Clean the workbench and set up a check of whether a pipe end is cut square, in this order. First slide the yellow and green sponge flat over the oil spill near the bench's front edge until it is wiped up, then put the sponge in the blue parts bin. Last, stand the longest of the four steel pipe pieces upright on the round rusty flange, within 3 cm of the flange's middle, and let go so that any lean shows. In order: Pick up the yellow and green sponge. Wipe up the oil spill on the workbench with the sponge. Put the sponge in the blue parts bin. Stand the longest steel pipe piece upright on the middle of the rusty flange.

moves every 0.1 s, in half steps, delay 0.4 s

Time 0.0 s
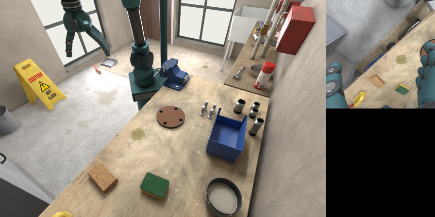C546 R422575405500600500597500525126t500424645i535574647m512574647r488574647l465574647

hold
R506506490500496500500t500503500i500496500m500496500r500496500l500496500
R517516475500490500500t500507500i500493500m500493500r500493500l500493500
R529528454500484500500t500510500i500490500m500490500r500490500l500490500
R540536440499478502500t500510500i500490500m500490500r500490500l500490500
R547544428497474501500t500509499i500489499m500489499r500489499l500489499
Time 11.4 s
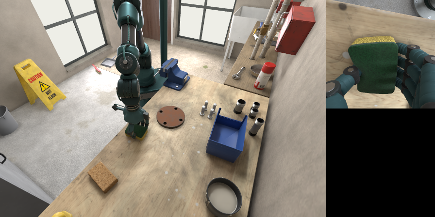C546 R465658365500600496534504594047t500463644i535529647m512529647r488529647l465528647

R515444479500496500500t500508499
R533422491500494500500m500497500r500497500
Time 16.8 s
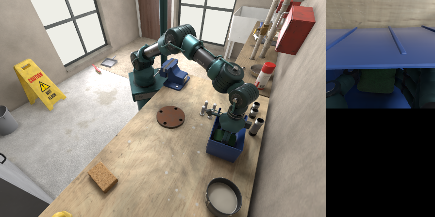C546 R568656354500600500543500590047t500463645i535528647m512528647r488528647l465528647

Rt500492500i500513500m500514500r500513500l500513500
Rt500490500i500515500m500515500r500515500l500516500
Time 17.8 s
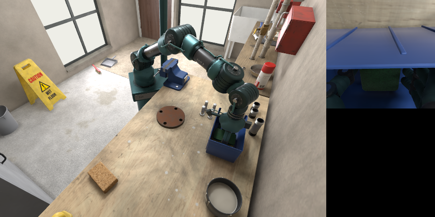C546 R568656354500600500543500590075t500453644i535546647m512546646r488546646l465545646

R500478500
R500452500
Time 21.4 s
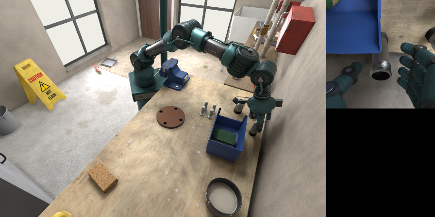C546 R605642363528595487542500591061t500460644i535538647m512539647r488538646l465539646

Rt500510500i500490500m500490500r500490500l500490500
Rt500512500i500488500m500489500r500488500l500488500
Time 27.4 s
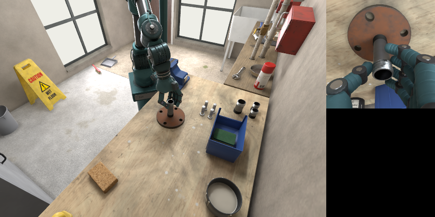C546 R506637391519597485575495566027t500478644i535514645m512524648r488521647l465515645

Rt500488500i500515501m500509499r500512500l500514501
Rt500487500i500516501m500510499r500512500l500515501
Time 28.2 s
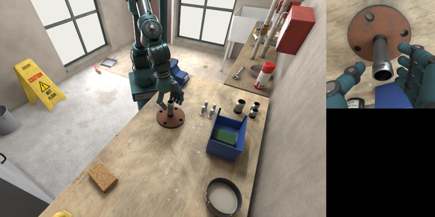C546 R506637391519597485575495566056t500463644i535536647m512537647r488537646l465536646

R499488502t500499500
R498468503
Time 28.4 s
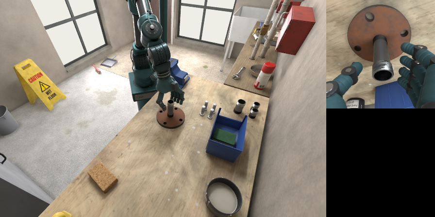C546 R506637391519597485575495566062t500459644i535539647m512540647r488540646l465539647

R496450502
R495436504
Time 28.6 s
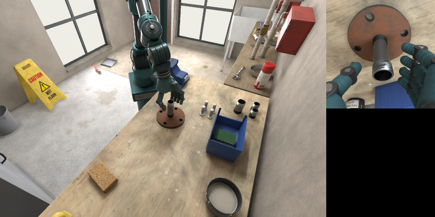C546 R506637391519597485575495566064t500458644i535540647m512540647r488540646l465540647

R491430511
R484424519500502500500
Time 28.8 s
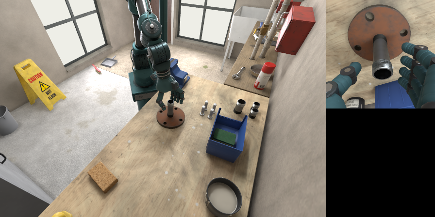C546 R506636391519597485575495566064t500458644i535540647m512540647r488540646l465540647

R479422525500504500500
R473416531500504500500
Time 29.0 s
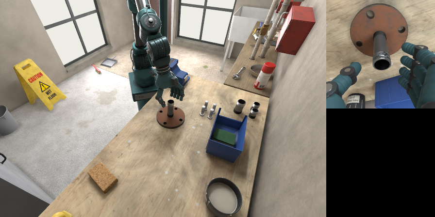C546 R505630391519597485575495566064t500458644i535540647m512540647r488540646l465540647

R475424532
R478440526502502501500
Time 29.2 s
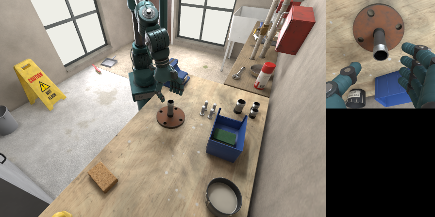C546 R504622393519597485575495566065t500458644i535540647m512540647r488540646l465540647

R485462517502502501500
R493482508
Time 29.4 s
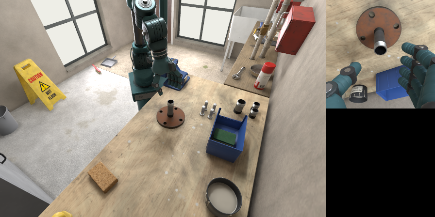C546 R502614396519597485576495565065t500458644i535540647m512540647r488540646l465540647

hold
hold
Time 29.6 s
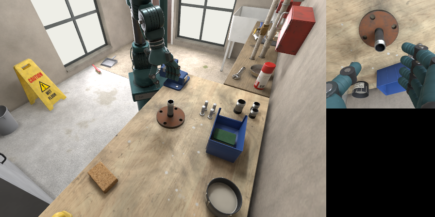C546 R499606399519597485576495564065t500458644i535540647m512540647r488540646l465540647

hold
hold
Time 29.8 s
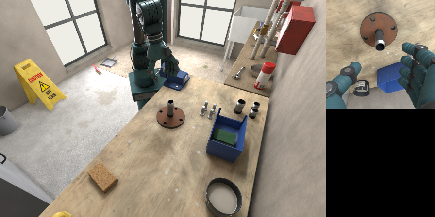C546 R498602400519597485577495564065t500458644i535540647m512540647r488540646l465540647

hold
hold
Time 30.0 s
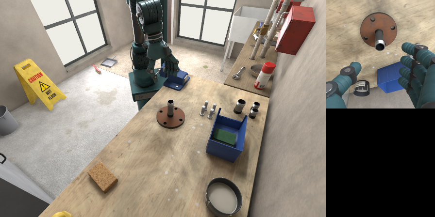C546 R498602400519597485577495564065t500458644i535540647m512540647r488540646l465540647

hold
hold
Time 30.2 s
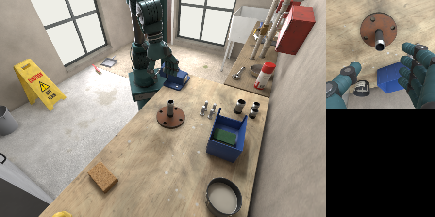C546 R498602400519597485577495564065t500458644i535540647m512540647r488540646l465540647

hold
hold
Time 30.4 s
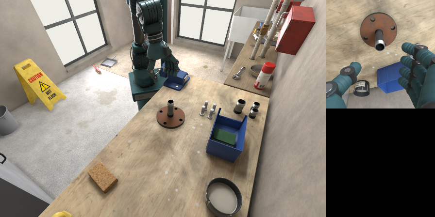C546 R498602400519597485577495564065t500458644i535540647m512540647r488540646l465540647

hold
hold
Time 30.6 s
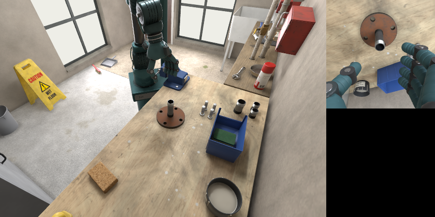C546 R498602400519597485577495564065t500458644i535540647m512540647r488540646l465540647

hold
hold
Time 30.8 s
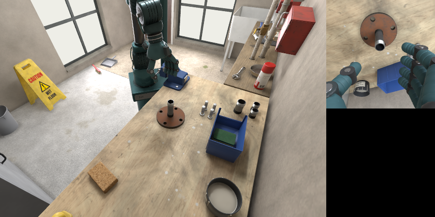C546 R498602400519597485577495564065t500458644i535540647m512540647r488540646l465540647

hold
hold
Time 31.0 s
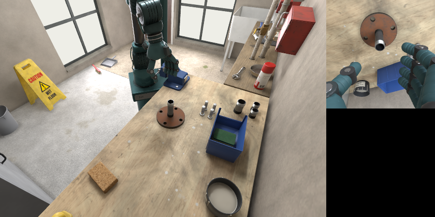C546 R498602400519597485577495564065t500458644i535540647m512540647r488540646l465540647

hold
hold
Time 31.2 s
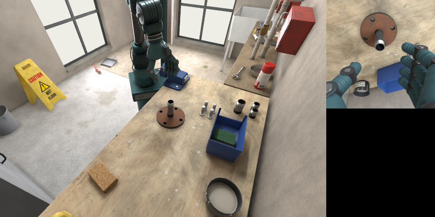C546 R498602400519597485577495564065t500458644i535540647m512540647r488540646l465540647

done
